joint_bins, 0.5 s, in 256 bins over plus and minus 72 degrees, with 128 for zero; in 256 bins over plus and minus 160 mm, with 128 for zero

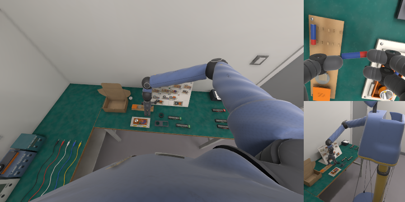R joints 72 23 -106 102 -69 -21 -10, 617 -7 61, 0 3 -100, -100 6 0, 35, tips 0 -30 159, 15 29 160, -15 26 159. Torso joints 890. Base. Head -5 55. Camera 130 -11 934, 57 -5 -82, -9 -100 0

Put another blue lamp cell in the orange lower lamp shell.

119 129 138 133 121 121 210 33 128 128 128 128 128 128 128 128 128 128 128 128 128 128 128
